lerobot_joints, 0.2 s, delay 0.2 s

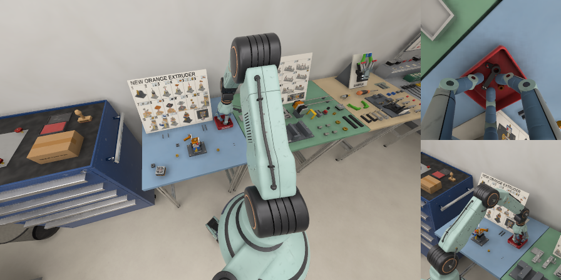R joints 32 41 92 6 41 -124, 450 -295 20, 0 0 -100, 4 100 0, 23, tips 0 -23 147, 16 9 146, -15 9 146. Torso joints 287. Base. Camera 28 164 678, 45 -36 -82, -63 -77 0
{"j1.pos": 32.1, "j2.pos": 41.4, "j3.pos": 91.8, "j4.pos": 5.7, "j5.pos": 40.7, "j6.pos": -123.9, "grip.pos": 16, "thumb_x.pos": 0.0, "thumb_y.pos": -22.9, "thumb_z.pos": 146.7, "index_x.pos": 15.5, "index_y.pos": 8.6, "index_z.pos": 146.4, "middle_x.pos": -15.4, "middle_y.pos": 8.7, "middle_z.pos": 146.3, "t1.pos": 287.1, "forward.pos": 0.0, "left.pos": 0.0, "turn_left.pos": 0.0}

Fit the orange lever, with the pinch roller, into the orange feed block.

{"j1.pos": 32.2, "j2.pos": 39.7, "j3.pos": 91.8, "j4.pos": 5.6, "j5.pos": 42.4, "j6.pos": -123.7, "grip.pos": 17, "thumb_x.pos": 0.0, "thumb_y.pos": -22.8, "thumb_z.pos": 146.7, "index_x.pos": 15.4, "index_y.pos": 8.7, "index_z.pos": 146.4, "middle_x.pos": -16.2, "middle_y.pos": 9.5, "middle_z.pos": 146.3, "t1.pos": 287.1, "forward.pos": -0.1, "left.pos": 0.1, "turn_left.pos": 0.0}
